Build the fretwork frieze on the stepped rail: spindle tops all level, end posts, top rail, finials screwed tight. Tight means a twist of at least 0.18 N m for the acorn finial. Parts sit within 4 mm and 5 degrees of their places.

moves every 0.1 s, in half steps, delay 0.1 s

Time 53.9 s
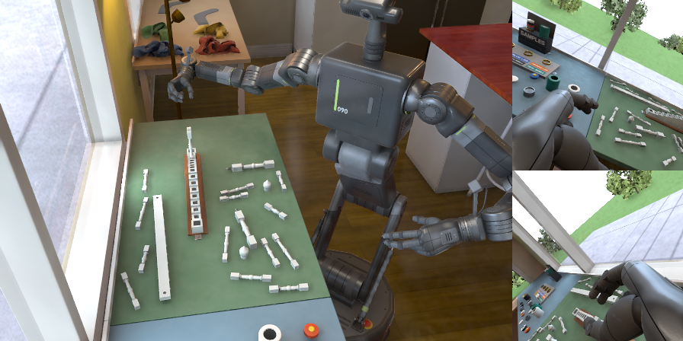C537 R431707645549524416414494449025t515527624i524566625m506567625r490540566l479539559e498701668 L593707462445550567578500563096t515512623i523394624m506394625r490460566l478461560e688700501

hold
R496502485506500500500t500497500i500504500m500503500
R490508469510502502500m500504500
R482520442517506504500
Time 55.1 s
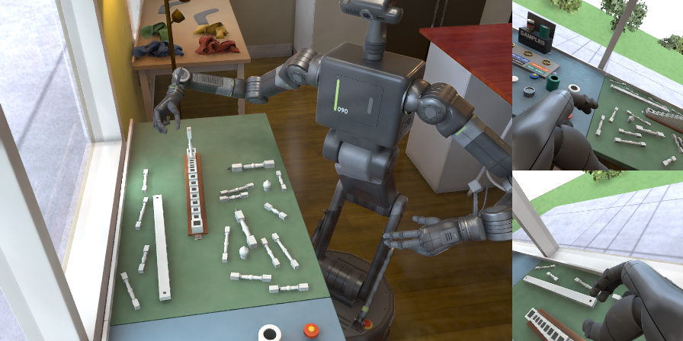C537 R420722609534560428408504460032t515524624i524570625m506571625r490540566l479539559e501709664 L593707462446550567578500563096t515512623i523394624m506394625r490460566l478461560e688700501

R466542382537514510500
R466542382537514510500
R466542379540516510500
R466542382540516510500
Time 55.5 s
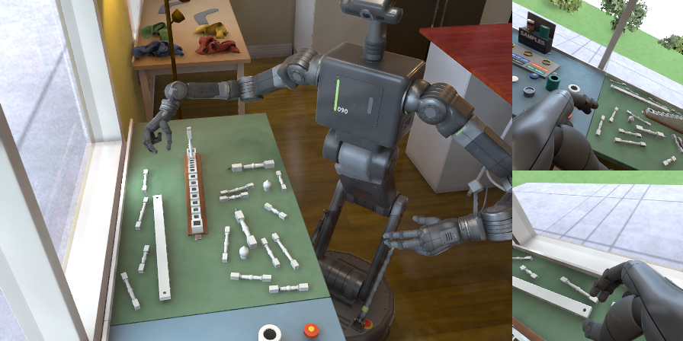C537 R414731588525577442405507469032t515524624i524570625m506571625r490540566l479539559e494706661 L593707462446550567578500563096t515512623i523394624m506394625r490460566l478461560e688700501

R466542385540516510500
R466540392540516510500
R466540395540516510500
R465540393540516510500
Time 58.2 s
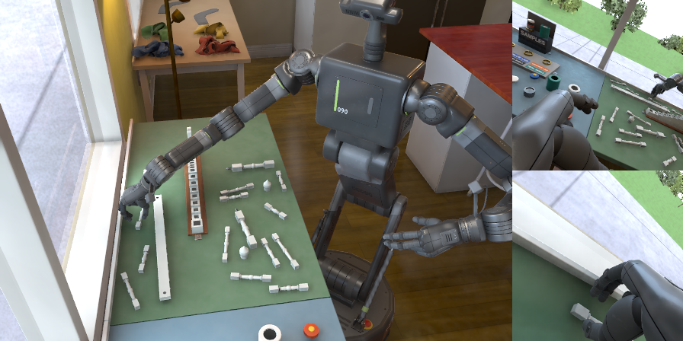C537 R398764537500600508400500500032t515524624i524570625m506571625r490540566l479539559e474706594 L593707461446550567578500563096t515512623i523394624m506394625r490460566l478461560e688700501

R500534500
R500530500t500502500i500498500m500498500
R501522502t500503500i500499500m500499500
R501518502t501510498i500496499m500496499r500500499l500500499
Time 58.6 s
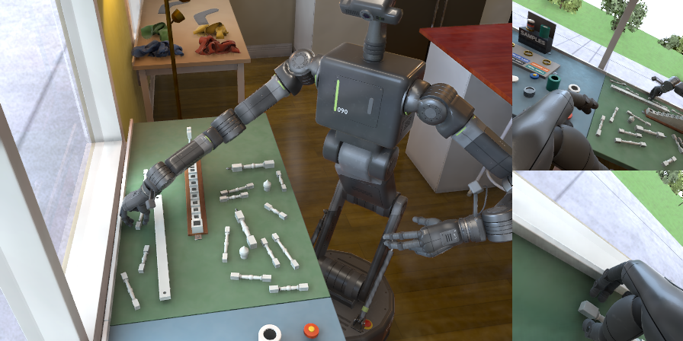C537 R398770537500600508400500501030t515525624i524569625m506570625r490540566l479539559e475707592 L593707461446550567578500563096t515512623i523394624m506394625r490460566l478461560e688700501

Rt500499500i500501500m500500501r499500500l501500500
Rt500506499i500497500m500497500r500500499l500500499
Rt500497501i500500501m500499500r500500501l500500501
Rt500502500i500499500m500498499r500500501l500501500
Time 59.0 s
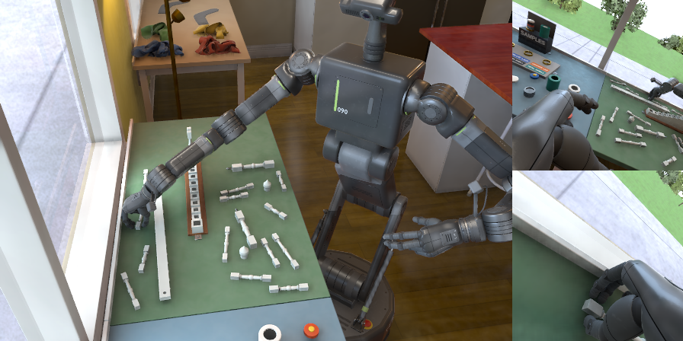C537 R398772537500600507400500501022t515530623i524567625m506567625r490540565l479539559e476708591 L593707461446550567578500563096t515512623i523394624m506394625r490460566l478461560e688700501

Rt501509498i499496499m500494498r500500498l500501498
Rt500502501i500495500m500496501r500500501l501500500
Rt499500501r500500501l500499501
Rt499494501i501497500m500503501
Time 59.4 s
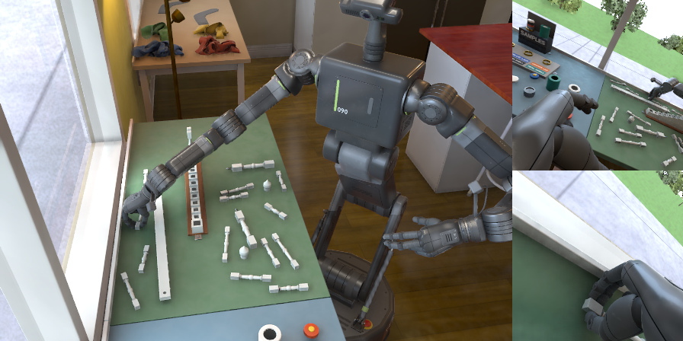C537 R398772537500600507400500501015t516533624i523563625m506563625r490540566l479539559e476708591 L593707461446550567578500563096t515512623i523394624m506394625r490460566l478461560e688700501

Ri500495500
hold
Ri500496500
Ri500495500
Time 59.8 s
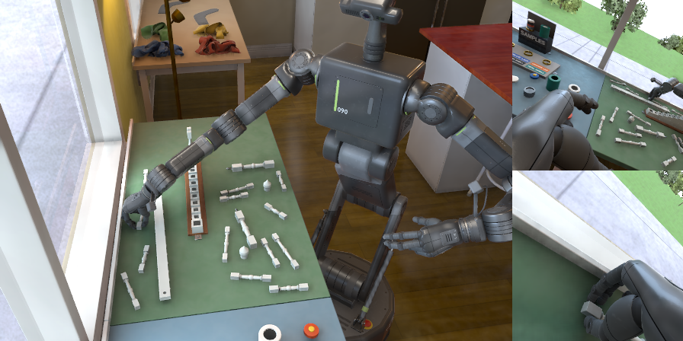C537 R398772537500600507400500501019t515528624i524558625m506566625r490540566l478539560e476708591 L593707461446550567578500563096t515512623i523394624m506394625r490460566l478461560e688700501

Ri500495500
Rt500501500i500498500
Rt501510498i499497498m500495498r500500499l501500499
Rt502519495i498494497m500491497r500500497l501500497
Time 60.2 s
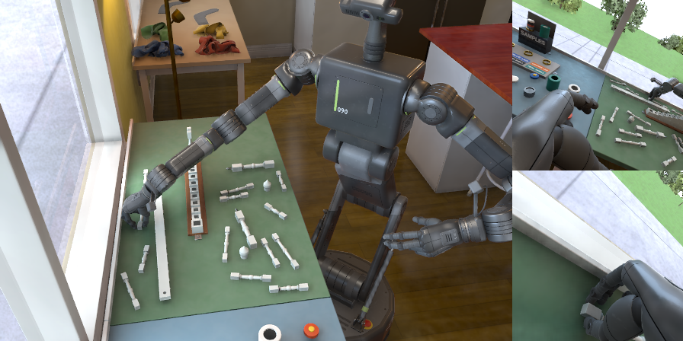C537 R398772537500600507400500501018t514528624i524555626m506566625r490540566l478539560e476708591 L593707461446550567578500563096t515512623i523394624m506394625r490460566l478461560e688700501

Rt503523492i497490495m500490496
R500496500t504518494i497487495r500500497l501500497
R500484500t504518494i497485495m499493498r500500497l501501497
R500466503497500500500r500500497
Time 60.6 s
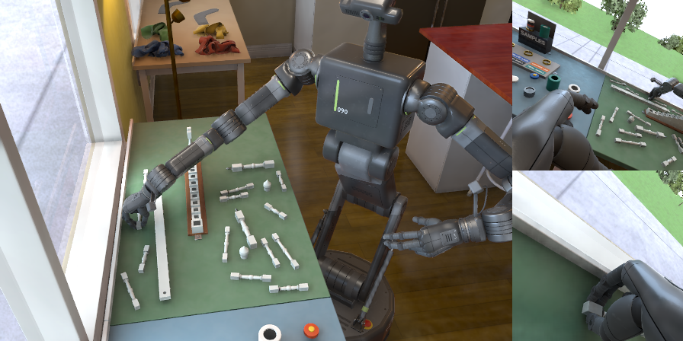C537 R398771537500600508400500501011t514533623i524557625m507561623r490540562l479539556e476708591 L593707461446550567578500563096t515512623i523394624m506394625r490460566l478461560e688700501

R503438516494500500500r500500497l500500498
R508416535489498499500t504519493m500494497r500500497l500500498
R519410565477498498500
R528416592469498497500e493494663
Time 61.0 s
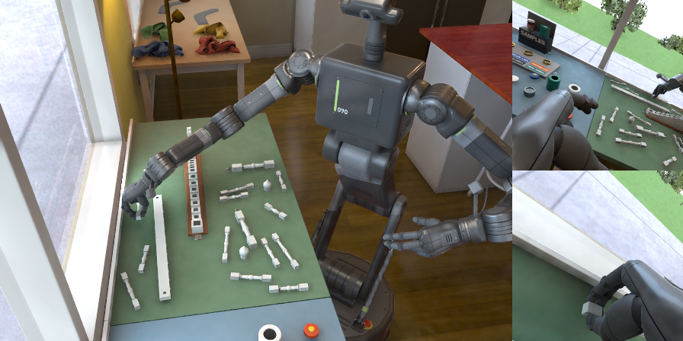C537 R399760540500600503400500500010t513533623i523556626m506560624r491540559l479540553e474708599 L593707461446550567578500563096t515512623i523394624m506394625r490460566l478461560e688700501

R533424611463498497500t505519493r499501498l500501499
R535426612462496495500
R531434599465496496500e516444659
R530440588468496496500r500502499l500501499e519430641
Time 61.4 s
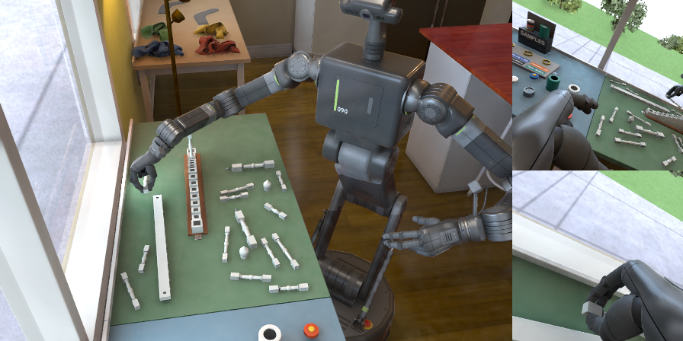C537 R405746559502598480400502498010t514533623i523556626m506560624r490541557l479541552e474705630 L593707462446550567578500563096t515512623i523394624m506394625r490460566l478461560e688700501

R527448579471498496500e530444619
R528452576471498496500e551482598
R526456577471498496500e568514581
R527458585469498497500
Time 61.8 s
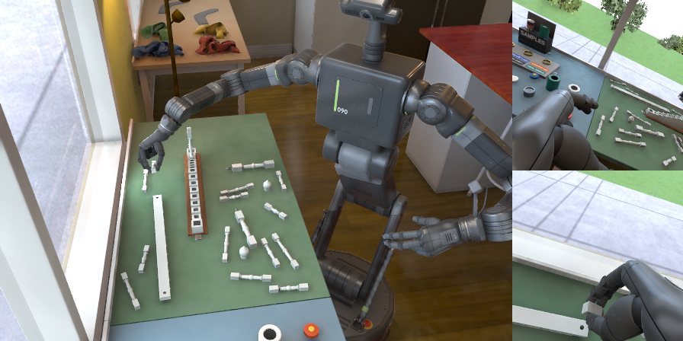C537 R410736573504592462400503496010t514533623i523556626m506560624r490542556l478541551e480696653 L593707462445550567578500563096t515512623i523394624m506394625r490460566l478461560e688700501

R529458599463498497500
R532460609459496498500
R533464613456496498500
R532472609456498498500
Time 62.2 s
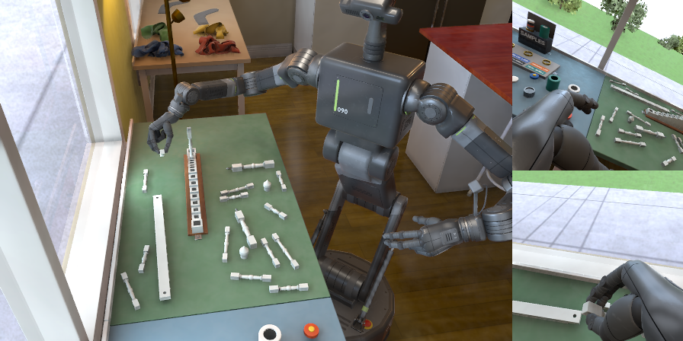C537 R416729591507580441400504493010t514533623i523556626m506560624r490542556l478541551e497703666 L593707462445550567578500563096t515512623i523394624m506394625r490460566l478461560e688700501

R530480603456498498500
R530486598456496498500
R532490596455496496500
R530490595455496496500
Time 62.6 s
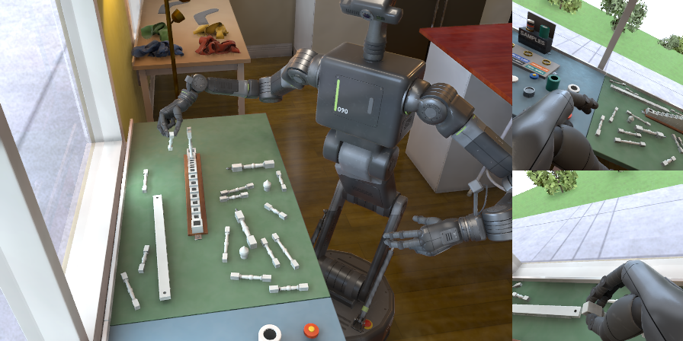C537 R422724610509560421400503491010t514533623i523556626m506560624r490542556l478541551e514712669 L593707462445550567578500563096t515512623i523394624m506394625r490460566l478461560e688700501

R532490596455496496500
R532490596456496498500
R532492596456496498500
R530500585456496498500
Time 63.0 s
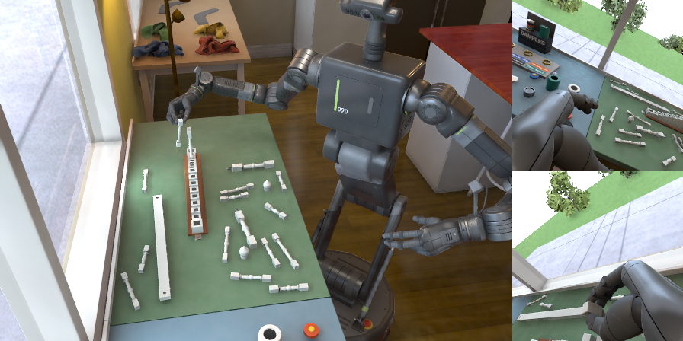C537 R428721628512535407401502488010t514533623i523556626m506560624r490542556l478541551e522718667 L593707462445550567578500563096t515512623i523394624m506394625r490460566l478461560e688700501

R529514562458496496500
R523526530463496497500
R513532500477496498500
R506526485489498499500
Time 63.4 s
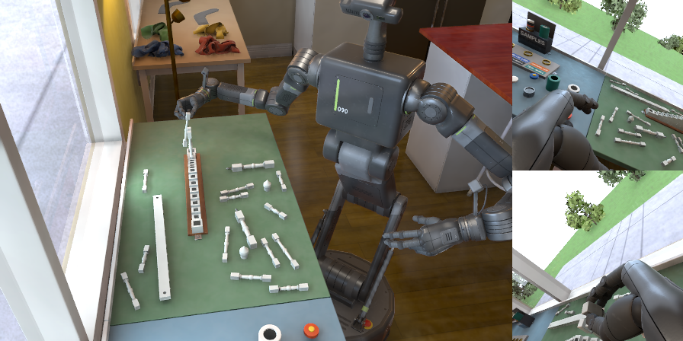C537 R433723638514510402401500486010t514533623i523556626m506560624r490542556l478541551e522721663 L593707462445550567578500563096t515512623i523394624m506394625r490460566l478461560e688700501

Rt506518494i497485493
R499504493
hold
R499500498
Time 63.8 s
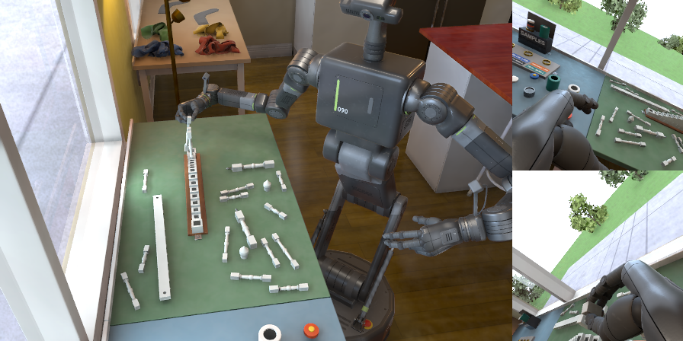C537 R433726637515507401401500485010t515532624i523556626m506560623r490542556l478541551e522723661 L593707462445550567578500563096t515512623i523394624m506394625r490460566l478461560e688700501

hold
hold
hold
R499498496
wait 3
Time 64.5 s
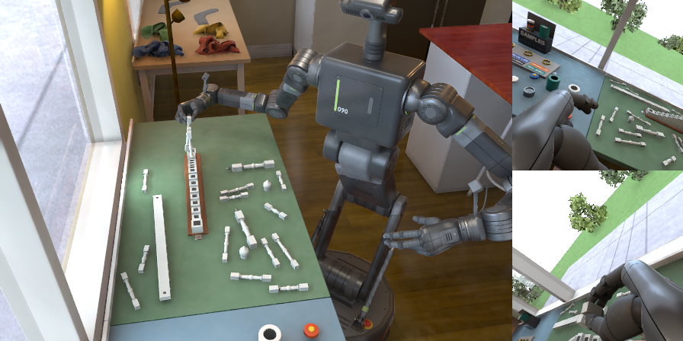C537 R433726636515507401401500485010t515532624i523556626m506559623r490542556l478541551e522723661 L593707462445550567578500563096t515512623i523394624m506394625r490460566l478461560e688700501

R499502496499502496500
R498506494498504491500
R499508493500506487500
R499510493500506484500
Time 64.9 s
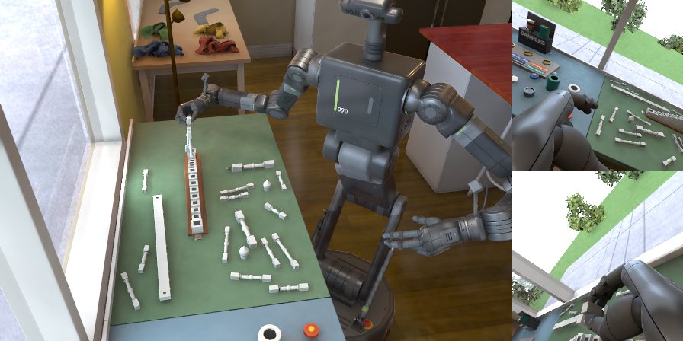C537 R433727636514506401401503486010t515532624i523556626m506559623r490542556l478541551e523724661 L593707462445550567578500563096t515512623i523394624m506394625r490460566l478461560e688700501

R499510493500506484500
R499510493498506486500
R498510494499504490500t504519494
R499512496
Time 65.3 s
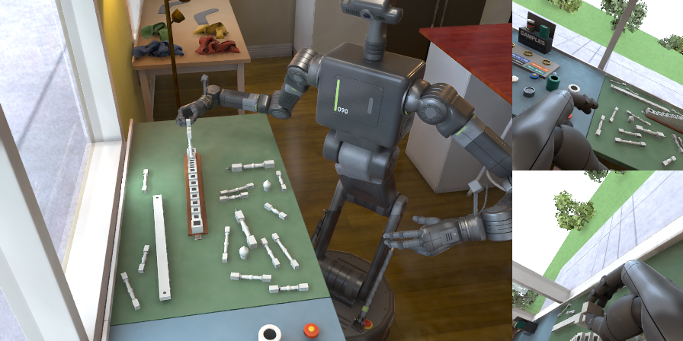C537 R433729635510504401401513490010t515532624i523556626m506559623r490542556l478541551e525724661 L593707462445550567578500563096t515512623i523394624m506394625r490460566l478461560e688700501

R499512498500500497500
R499510498
hold
hold
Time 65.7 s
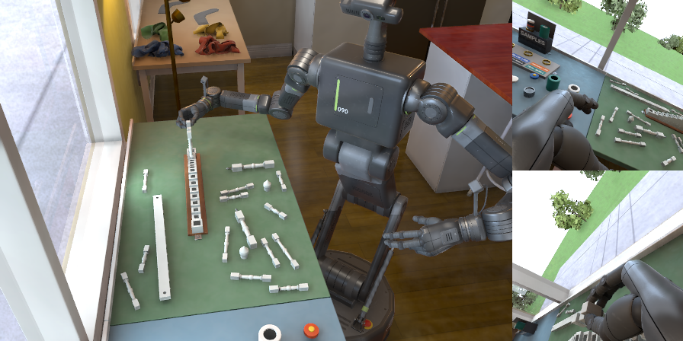C537 R433730635510504401401514491011t515532624i524556626m506559623r490542556l478541551e526724661 L593707462445550567578500563096t515512623i523394624m506394625r490460566l478461560e688700501

hold
R499496498
R497488500502500499500
R498480504
R497478505500500497500
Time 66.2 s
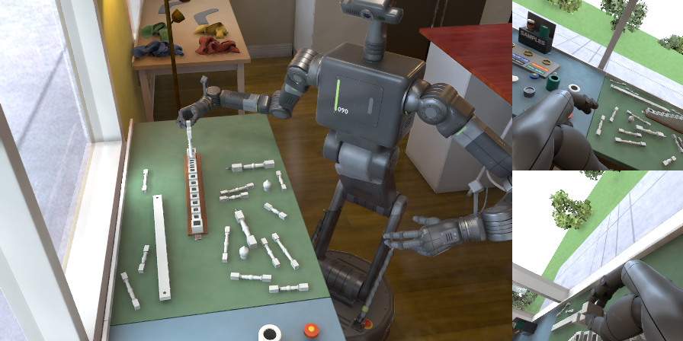C537 R433730635510504401402515491011t514532624i523556625m506559623r490542556l478541551e526724661 L593707462445550567578500563096t515512623i523394624m506394625r490460566l478461560e688700501

R498484504500500497500
hold
hold
hold
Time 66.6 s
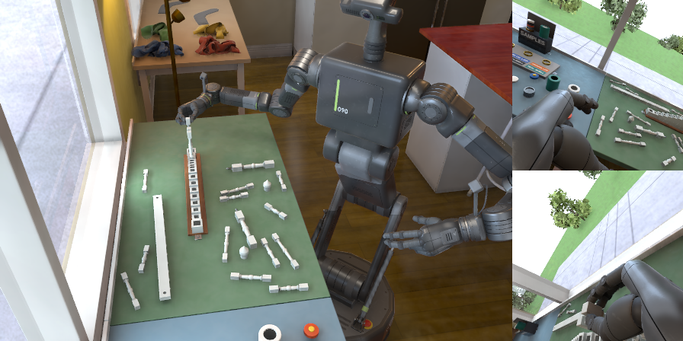C537 R433727636510504401402516491011t514532624i523556625m506559623r490542556l478541551e526723662 L593707462445550567578500563096t515512623i523394624m506394625r490460566l478461560e688700501

R499504496500498500500
R499512493500496500500
R501516492
R500516494
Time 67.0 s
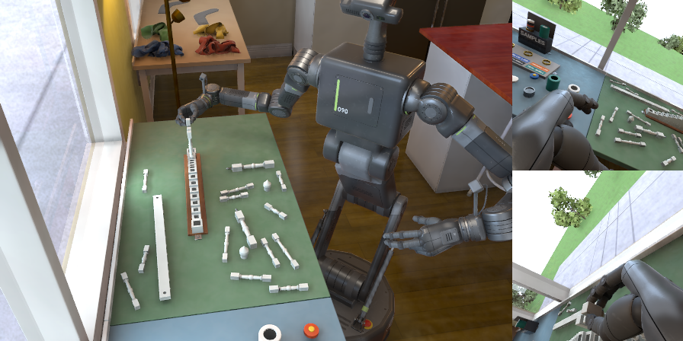C537 R433728635512504401402516489011t514532624i523556625m506559623r490542556l478541551e525723662 L593707462445550567578500563096t515512623i523394624m506394625r490460566l478461560e688700501

R500514497
R499510498
R499506498
hold
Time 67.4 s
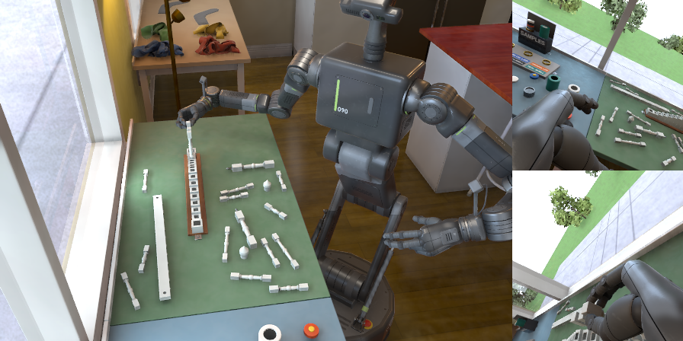C537 R433731635512504401402516489011t514532624i523556625m506559623r490542556l478541551e525724661 L593707462445550567578500563096t515512623i523394624m506394625r490460566l478461560e688700501

hold
R499504498t504524491i497484493m499494498
R499508498t506535483i495478489m499488494
R499514498t506536482m499487494
R500520497t505538481i493476488m500486493
R500522497m500486494
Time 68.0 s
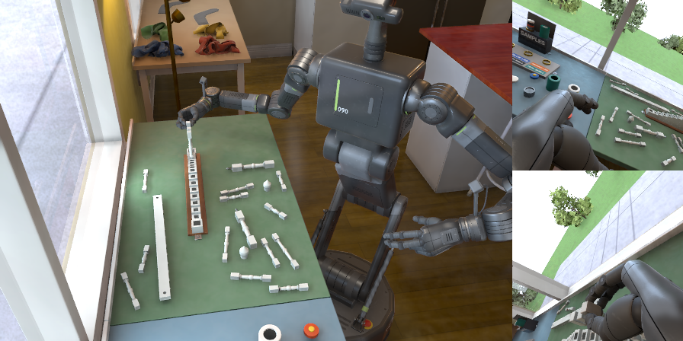C537 R433731635512504401402516489009t516533624i526555625m505558623r490542556l478541551e524724661 L593707462445550567578500563096t515512623i523394624m506394625r490460566l478461560e688700501

R499524498
R499524498
R499524498
R500520500
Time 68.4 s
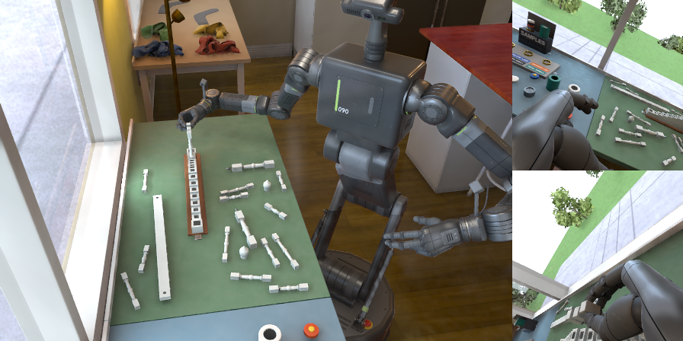C537 R433734635512504401402515489009t517533624i526556626m507558624r490542556l478541551e524724660 L593707462445550567578500563096t515512623i523394624m506394625r490460566l478461560e688700501

hold
hold
hold
R498510501t501533485i493479490m499489495
R498506501t501530488i494480491m499491496e506496508
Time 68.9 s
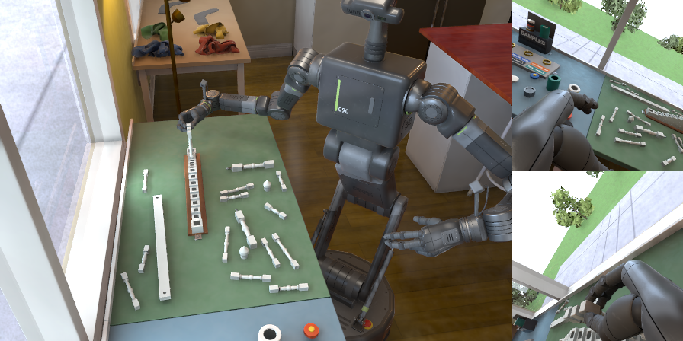C537 R433734635512504401402515489009t517533624i526556626m507558624r490542556l478541551e524725660 L593707462445550567578500563096t515512623i523394624m506394625r490460566l478461560e688700501

R498500501t500527489m499492496e508494509
R498498501t500520493i496485494m499494497
R500498500t501507498i504494498m500498499
Rt501500500i505500500m501500500
